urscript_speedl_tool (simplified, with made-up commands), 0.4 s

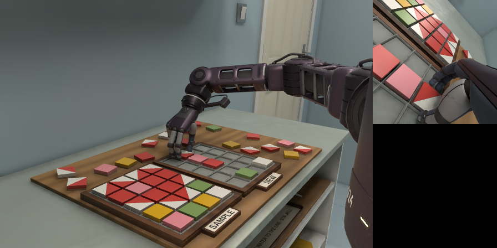R 4 323 868, -1 100 0, -59 0 -81, 44, tips 12 10 105, 21 66 106, 6 66 106, -8 35 47, -18 35 43. Base. Camera 360, 1 27 96, 100 -4 0

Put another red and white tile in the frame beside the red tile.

speedl(in_tool([-0.001, 0.001, -0.017, 0.00, 0.00, 0.00]), a=5)
rq_move(93)
set_thumb([0.000, 0.000, 0.000])
set_index([0.000, 0.004, 0.000])
set_middle([0.000, 0.004, 0.000])
set_ring([0.000, -0.003, 0.013])
set_little([0.000, -0.003, 0.007])
set_base([0.000, 0.000, 0.000])
